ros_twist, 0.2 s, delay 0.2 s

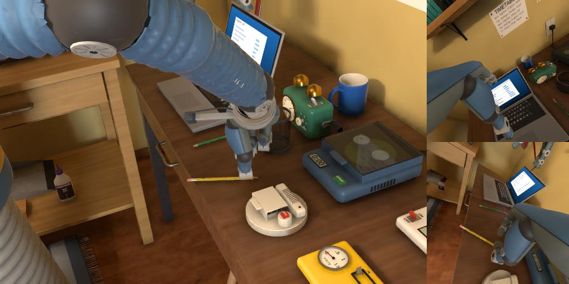R 704 -195 40, 0 0 -100, 41 91 0, 7, tips 30 51 176, 32 99 178, 11 70 120, -19 65 107. L 809 196 281, 0 0 -100, -100 0 0, 154, tips 26 17 196, 37 -167 198, 7 -168 200, -22 -169 194. Camera 355 -1040 732, 26 79 -56, 93 -37 -9

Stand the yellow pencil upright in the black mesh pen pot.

right_twist: {linear: {x: 0.003, y: 0.000, z: -0.068}, angular: {x: 0.00, y: 0.00, z: 0.00}}
right_gripper: {position: 0.008}
right_thumb: {thumb_x: 0.000, thumb_y: 0.000, thumb_z: 0.000}
right_index: {index_x: 0.000, index_y: 0.000, index_z: 0.000}
right_middle: {middle_x: 0.000, middle_y: 0.000, middle_z: 0.000}
right_ring: {ring_x: 0.000, ring_y: 0.000, ring_z: 0.000}
left_twist: {linear: {x: 0.000, y: 0.000, z: 0.000}, angular: {x: 0.00, y: 0.00, z: 0.00}}
left_gripper: {position: 0.154}
left_thumb: {thumb_x: 0.000, thumb_y: 0.000, thumb_z: 0.000}
left_index: {index_x: 0.000, index_y: 0.000, index_z: 0.000}
left_middle: {middle_x: 0.000, middle_y: 0.000, middle_z: 0.000}
left_ring: {ring_x: 0.000, ring_y: 0.000, ring_z: 0.000}
